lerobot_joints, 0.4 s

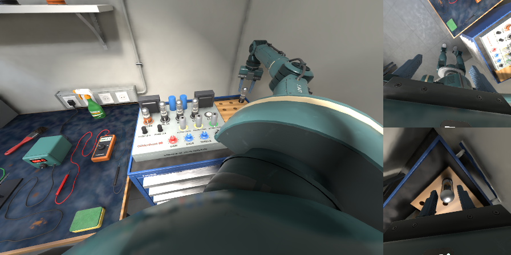R joints 65 83 -55 37 80 -94 21, 289 -771 100, 0 0 -100, -93 -36 0, 45. L joints 162 21 -125 74 -28 110 -137, 359 142 490, 0 0 -100, 0 -100 0, 110. Torso joints 487. Base. Head -49 44. Camera 82 -62 458, 46 -54 -70, -76 -65 0
{"right_j1.pos": 65.1, "right_j2.pos": 83.4, "right_j3.pos": -54.6, "right_j4.pos": 36.7, "right_j5.pos": 79.8, "right_j6.pos": -93.8, "right_j7.pos": 20.8, "right_grip.pos": 41, "left_j1.pos": 162.3, "left_j2.pos": 20.8, "left_j3.pos": -125.0, "left_j4.pos": 74.3, "left_j5.pos": -28.1, "left_j6.pos": 109.8, "left_j7.pos": -137.0, "left_grip.pos": 100, "t1.pos": 486.7, "forward.pos": 0.0, "left.pos": 0.0, "turn_left.pos": 0.0, "pan.pos": -49.4, "tilt.pos": 44.4}

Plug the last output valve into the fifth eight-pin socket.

{"right_j1.pos": 63.2, "right_j2.pos": 83.5, "right_j3.pos": -56.9, "right_j4.pos": 36.7, "right_j5.pos": 83.1, "right_j6.pos": -91.2, "right_j7.pos": 21.0, "right_grip.pos": 41, "left_j1.pos": 162.3, "left_j2.pos": 20.8, "left_j3.pos": -125.0, "left_j4.pos": 74.3, "left_j5.pos": -28.1, "left_j6.pos": 109.8, "left_j7.pos": -137.0, "left_grip.pos": 100, "t1.pos": 486.7, "forward.pos": -0.2, "left.pos": 0.0, "turn_left.pos": 0.0, "pan.pos": -49.3, "tilt.pos": 44.4}
